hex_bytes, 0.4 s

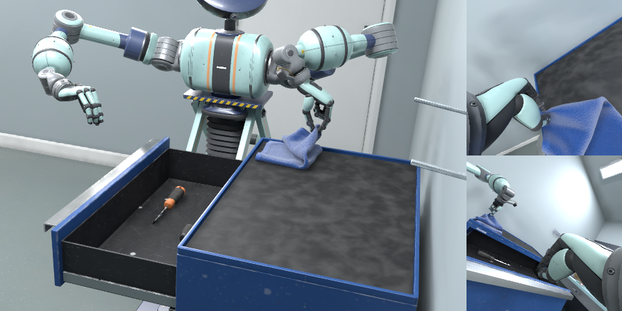R -352 553 1573, 52 71 -47, 52 -70 -48, 0, tips 15 41 124, 22 51 126, 4 50 125, -12 51 122. L 263 538 1555, 1 100 0, -98 1 19, 0, tips 15 -38 123, 16 -56 124, 6 -45 63, -10 -43 56. Camera 779, 2 38 93, 100 -6 0

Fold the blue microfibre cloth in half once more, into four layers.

800800800800800800FFF8008008008008008008008008008008008008158327B38007FF7D5FFF800800800800800800800800800800800800
